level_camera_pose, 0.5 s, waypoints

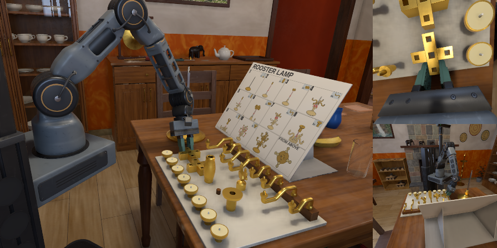R 17 419 877, 14 92 -37, -93 0 -36, 21. Base. Camera 1211, 1 35 94, 100 -4 0
R504605469514592463407500464021 B500500500

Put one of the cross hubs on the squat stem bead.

R509565480532592476441500419000
